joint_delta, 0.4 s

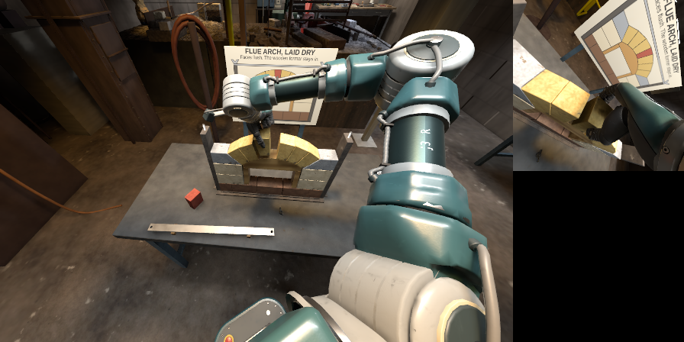R joints 122 50 -123 110 68 -93 82, 531 -289 315, -20 -29 -94, 84 -55 -1, 51, tips 15 13 124, 23 78 125, 6 78 125, -10 42 56, -22 42 51. Torso joints 682. Base. Camera 122 -42 681, 58 -32 -75, -48 -88 0

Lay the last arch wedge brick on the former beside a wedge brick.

R480497501494492516506485t503540488i498477495m500481494r500500500l500500500 B500500500
